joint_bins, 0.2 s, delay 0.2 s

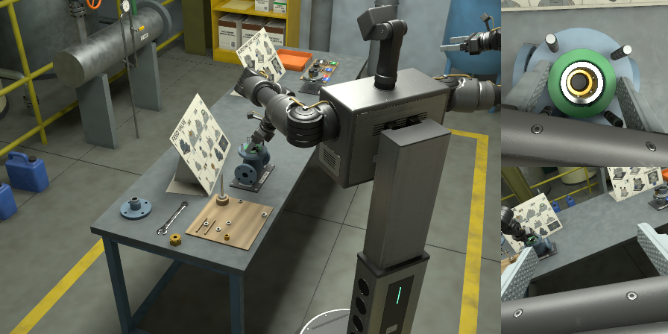R joints 91 125 -63 123 -35 38 -82, 333 -521 1393, 82 49 -29, 50 -87 -4, 110. L joints 89 3 -124 75 -69 -21 24, 636 162 957, 41 32 -86, 61 -79 0, 74. Torso joints 871. Base. Camera -1101 979 2118, 76 -35 -55, -42 -91 0

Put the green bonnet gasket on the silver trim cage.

128 128 128 128 128 128 128 255 128 128 128 127 128 128 128 207 128 128 128 128
